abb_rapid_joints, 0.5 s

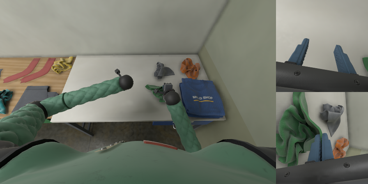R joints -14 15 -15 130 -9 -63 -66, 593 -195 990, 80 -1 -60, 60 0 80, 3. L joints 35 37 -69 123 9 -102 90, 622 122 994, 54 25 -80, 38 -92 -3, 55. Torso joints 931. Base. Head 0 58. Camera 127 1 1675, 53 0 -85, 0 -100 0
T_ROB_R: MoveAbsJ [-13.8,14.5,-14.9,130.1,-9.5,-63.0,-66.3], vmax, fine, tool0;
T_ROB_R: g_MoveTo 2.7;
T_ROB_L: MoveAbsJ [35.2,37.2,-68.9,122.9,9.0,-101.6,89.5], vmax, fine, tool0;
T_ROB_L: g_MoveTo 54.9;
Set_torso [931.1];
Set_base [0.0,0.0,0.0];
Set_head [0.0,58.0];

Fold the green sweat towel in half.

T_ROB_R: MoveAbsJ [-9.3,13.9,-16.0,132.6,-8.0,-71.3,-67.5], vmax, fine, tool0;
T_ROB_R: g_MoveTo 0.0;
T_ROB_L: MoveAbsJ [31.6,35.5,-61.4,121.4,13.9,-102.6,97.8], vmax, fine, tool0;
Set_base [-0.1,-0.2,0.0];
Set_head [0.1,58.0];
